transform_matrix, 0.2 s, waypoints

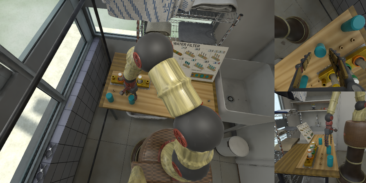R 459 261 137, -1 0 -100, 64 77 -1, 67. Base. Camera 40 199 1070, 44 2 -90, 5 -100 0
matrix: -0.765 0.644 -0.005 0.459 0.644 0.765 -0.003 0.261 0.002 -0.006 -1.000 0.137; gripper: 0.067
base: 0.000 0.000 0.000

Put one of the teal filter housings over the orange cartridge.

matrix: -0.765 0.644 -0.006 0.458 0.644 0.765 -0.004 0.262 0.003 -0.007 -1.000 0.126
